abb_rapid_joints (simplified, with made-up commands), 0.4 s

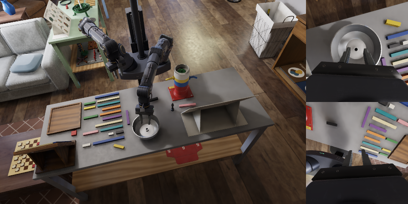R joints 14 16 39 86 -28 90 2, 432 -198 309, 0 0 -100, 41 -91 0, 28. L joints -29 78 -13 28 -8 61 7, 708 -94 114, 36 -13 -93, -34 -94 0, 40. Torso joints 482. Base. Camera 1373 -90 1151, -62 6 -78, 20 98 -8
T_ROB_R: MoveAbsJ [14.3,15.9,38.9,85.9,-28.1,90.4,1.7], v10, fine, tool0;
T_ROB_R: g_MoveTo 27.6;
T_ROB_L: MoveAbsJ [-29.5,77.7,-13.5,27.8,-7.9,61.4,7.4], v10, fine, tool0;
T_ROB_L: g_MoveTo 40.4;
Set_torso [482.4];
Set_base [0.0,0.0,0.0];

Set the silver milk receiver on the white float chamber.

T_ROB_L: MoveAbsJ [-29.2,78.0,-13.5,28.4,-7.9,60.5,7.4], v10, fine, tool0;
Set_base [0.0,0.2,0.0];
